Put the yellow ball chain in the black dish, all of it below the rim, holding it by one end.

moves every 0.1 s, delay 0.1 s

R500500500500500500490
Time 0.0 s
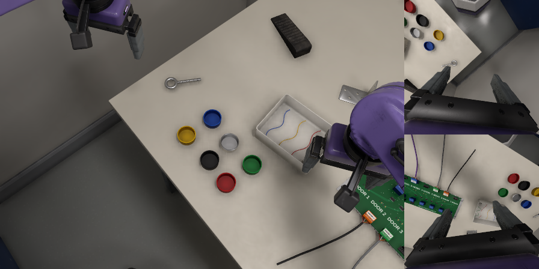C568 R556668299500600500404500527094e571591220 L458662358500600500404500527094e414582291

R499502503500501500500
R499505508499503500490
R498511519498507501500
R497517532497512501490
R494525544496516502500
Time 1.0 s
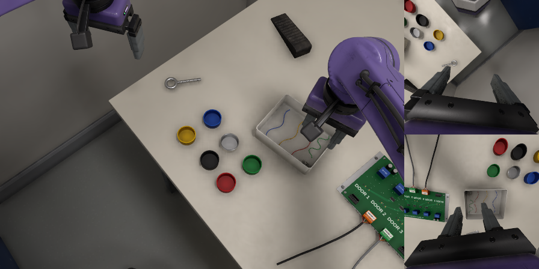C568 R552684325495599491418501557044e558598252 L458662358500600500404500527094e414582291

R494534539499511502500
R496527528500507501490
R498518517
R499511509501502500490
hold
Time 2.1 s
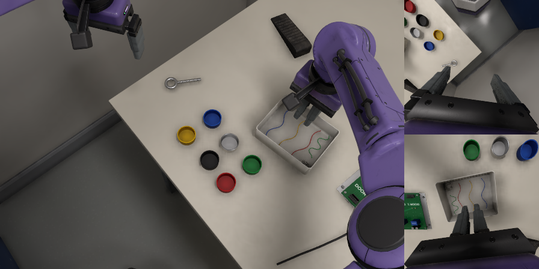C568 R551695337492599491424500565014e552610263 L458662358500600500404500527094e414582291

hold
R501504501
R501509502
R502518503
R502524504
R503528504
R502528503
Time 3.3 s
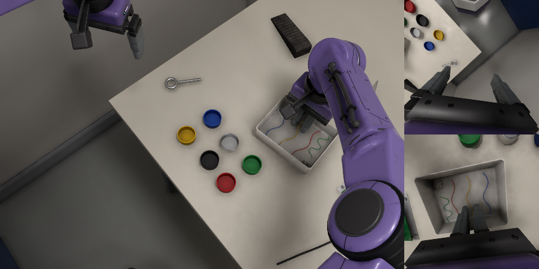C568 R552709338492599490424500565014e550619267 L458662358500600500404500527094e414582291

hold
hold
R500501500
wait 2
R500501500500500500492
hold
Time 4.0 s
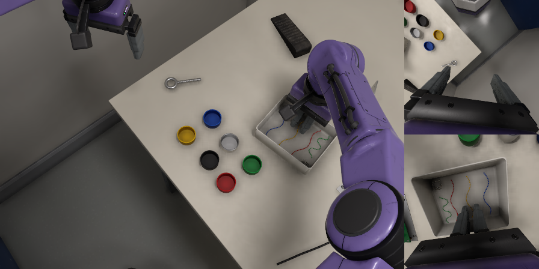C568 R552710338492599491424500565013e549620268 L458662358500600500404500527094e414582291

hold
R500501499500500499500
hold
hold
hold
R500501500501500500500
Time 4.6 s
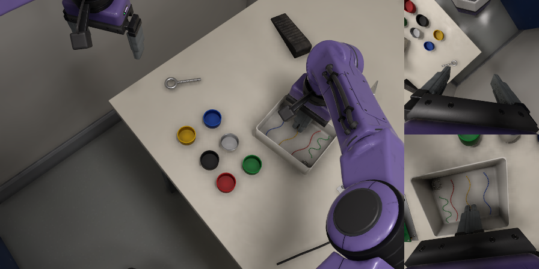C568 R552710338493599491424501565002e549619268 L458662358500600500404500527094e414582291

R500500499
R499499499
R498495498
R497490496
R495482494500500499500
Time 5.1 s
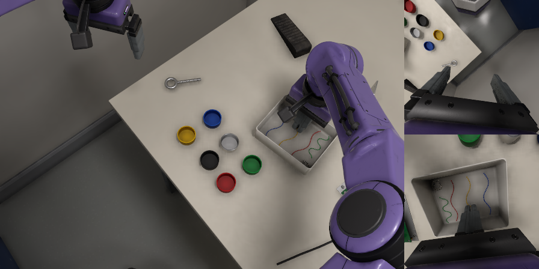C568 R551709338493599492424500565002e550617267 L458662358500600500404500527094e414582291

R492475491501500499500e507476489
R490467489502500498500e509469484
R488460487503500498500
R486454486503500497500
R484451485503500497500
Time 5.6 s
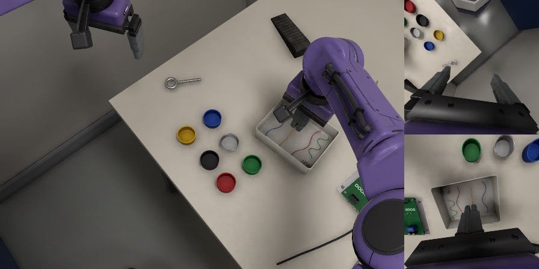C568 R548698334495600495424500565002e553608262 L458662358500600500404500527094e414582291

R481452486503500497500
R478455486503500497500
R472462487
R466470487501500498500e491474487
R458480486
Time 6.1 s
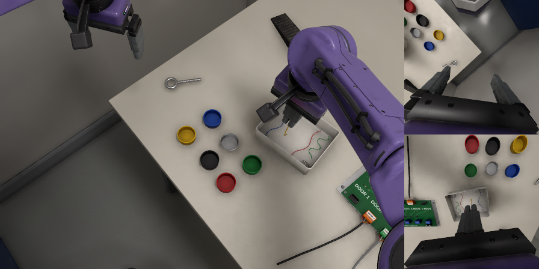C568 R538679328500600499424500565002e551590253 L458662358500600500404500527094e414582291

R452488485
R448496485500500500500
R446502484
R447506485e481490504
R450508485
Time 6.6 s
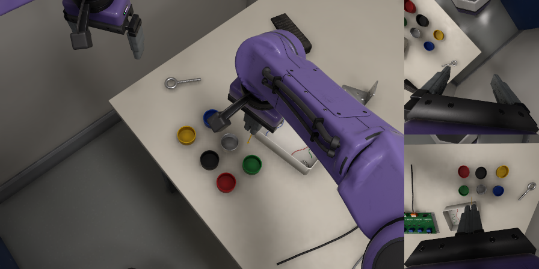C568 R520677323500600500424501566002e545584252 L458662358500600500404500527094e414582291

R456509487
R463509489
R471507492
R479505494
R487504496
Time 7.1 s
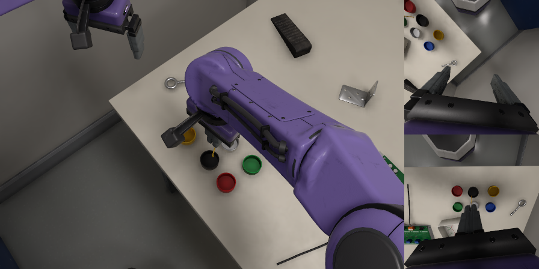C568 R505680318501600500424501565002e538582254 L458662358500600500404500527094e414582291

R493503498
R497501499
hold
hold
hold
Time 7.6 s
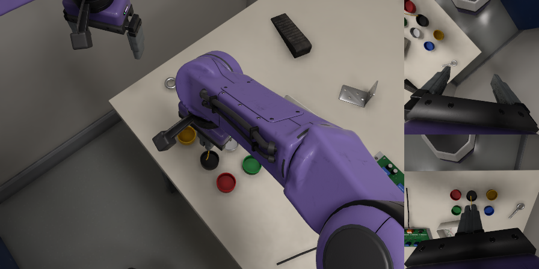C568 R502681318500600500424500566002e536582255 L458662358500600500404500527094e414582291

hold
hold
hold
hold
hold
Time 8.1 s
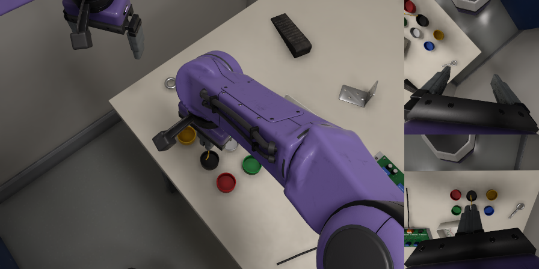C568 R502681318500600500424500565002e536582255 L458662358500600500404500527094e414582291

hold
hold
hold
hold
hold
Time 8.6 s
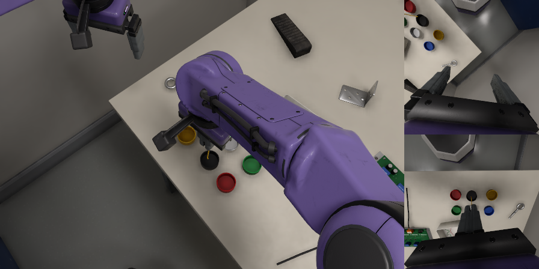C568 R502681318500600500424500565002e536582255 L458662358500600500404500527094e414582291

hold
hold
hold
hold
hold
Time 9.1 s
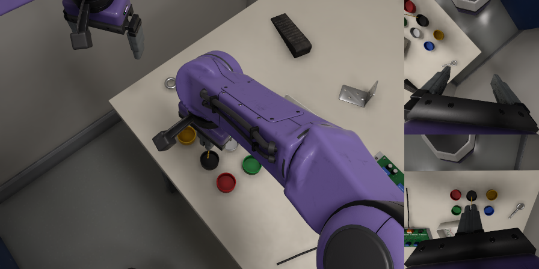C568 R502681318500600500424500565002e536582255 L458662358500600500404500527094e414582291

hold
hold
hold
hold
hold
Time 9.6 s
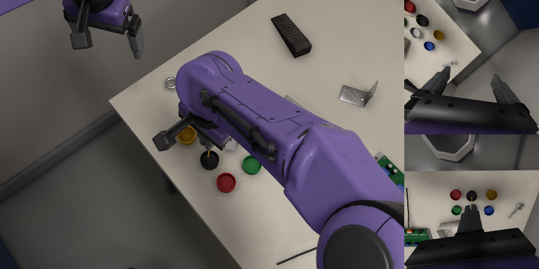C568 R502681318500600500424500565002e536582255 L458662358500600500404500527094e414582291

hold
hold
hold
hold
hold
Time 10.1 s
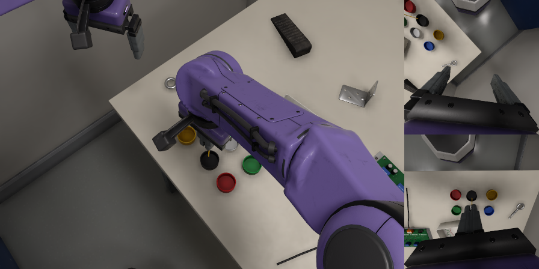C568 R502681318500600500424500565002e536582255 L458662358500600500404500527094e414582291

hold
hold
hold
hold
hold
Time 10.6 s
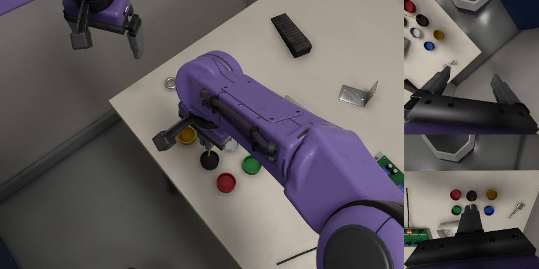C568 R502681318500600500424500565002e536582255 L458662358500600500404500527094e414582291

hold
hold
hold
hold
hold
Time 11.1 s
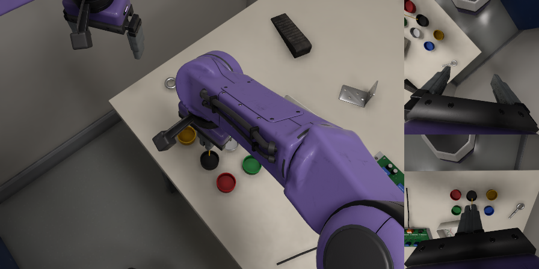C568 R502681318500600500424500565002e536582255 L458662358500600500404500527094e414582291

hold
hold
hold
hold
hold
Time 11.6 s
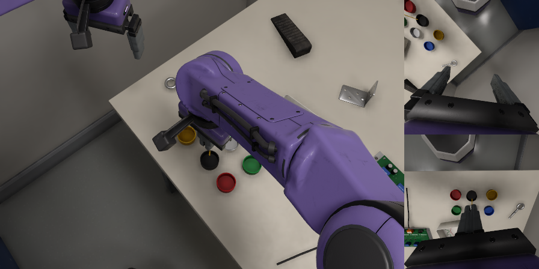C568 R502681318500600500424500565002e536582255 L458662358500600500404500527094e414582291

hold
hold
hold
R500503499
R500506499
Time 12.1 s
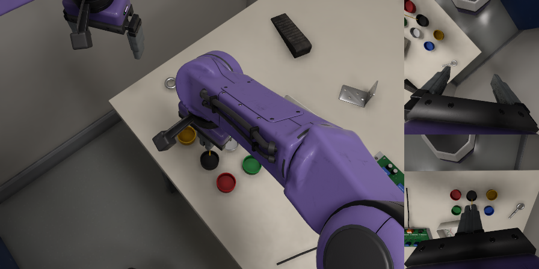C568 R502681318500600500424500565002e536582255 L458662358500600500404500527094e414582291

R500513499
R500519499
R499525498500499500500e501511509
R499529498
R498531497
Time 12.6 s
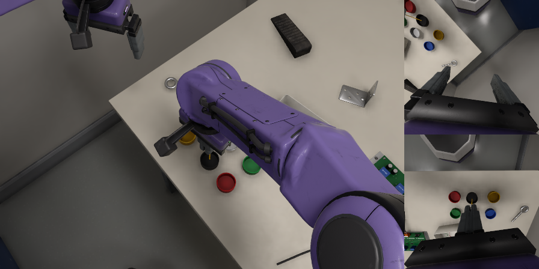C568 R502689317500600499424501565002e536585258 L458662358500600500404500527094e414582291

R498532498501500500500
R498531498
R498530498
R499526498
R499523499
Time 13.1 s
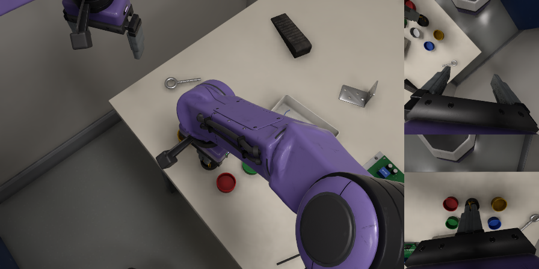C568 R501700316500600500424500565002e534589262 L458662358500600500404500527094e414582291

R500517500
R500513500e502509505
Re503506503
R500504500
hold
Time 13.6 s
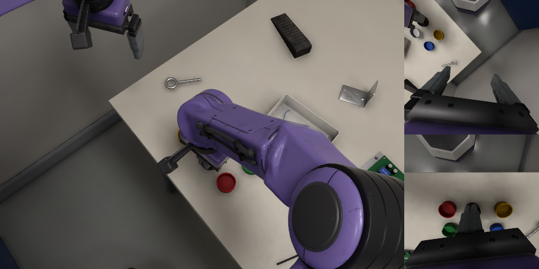C568 R501706316500600500424500565002e533593265 L458662358500600500404500527094e414582291

hold
hold
R500500500500500500511
hold
R500499500
hold
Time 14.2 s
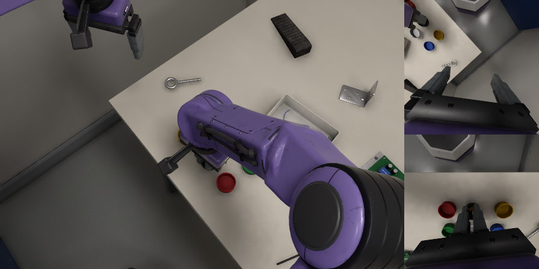C568 R501706316500600500424500565013e534593265 L458662358500600500404500527094e414582291

hold
hold
R500498500
R501494501
R502487502500500500540
R504474504500500500540
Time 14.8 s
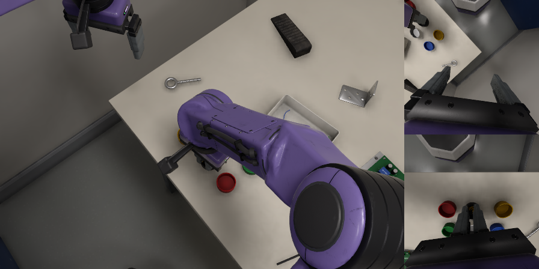C568 R501705316500600500424500565014e534592264 L458662358500600500404500527094e414582291

R506462506500500500540
R507453508500500500540
R507451508
R506459507e508487486
R504470505
